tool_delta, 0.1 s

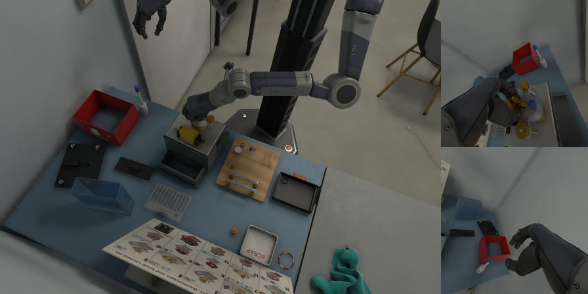R -205 657 780, -22 97 -14, -81 -26 -52, 29, tips 15 24 124, 24 69 126, 7 69 125, -10 40 66, -21 39 60. L -53 844 585, -9 100 1, 100 9 -2, 18, tips 15 -31 124, 24 -64 125, 6 -64 125, -10 -40 65, -22 -40 59. Base. Camera 1068, 3 88 48, 100 -4 0

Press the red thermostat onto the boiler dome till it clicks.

R500502501500500500499t500500500i500501499m500500500r500500500l500500500 L499497489500500500501t501501500i500500501m500500500r500500500l501501501
